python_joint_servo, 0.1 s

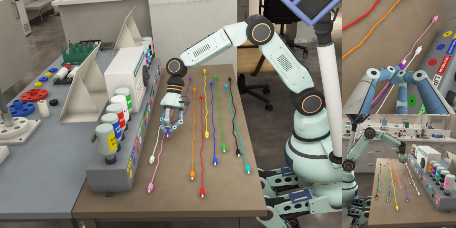R joints -6 14 89 37 55 -28, 562 178 70, 16 52 -84, 94 16 29, 6, tips 0 -6 144, -11 -6 126, -5 14 148. Torso joints 12. Base. Camera 403 1345 767, 11 -88 -47, -99 -8 -9
arm.servo_j([-0.098, 0.252, 1.554, 0.640, 0.953, -0.497])
arm.gripper.move(0.006)
arm.move_thumb(0.000, -0.006, 0.144)
arm.move_index(-0.011, -0.006, 0.126)
arm.move_middle(-0.005, 0.014, 0.148)
torso.move(0.012)
base.move(0.000, 0.000, 0.000)

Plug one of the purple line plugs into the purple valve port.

arm.servo_j([-0.063, 0.217, 1.583, 0.599, 0.923, -0.351])
arm.gripper.move(0.000)
arm.move_thumb(0.000, 0.007, 0.136)
arm.move_index(-0.010, -0.006, 0.127)
arm.move_middle(0.003, -0.002, 0.141)
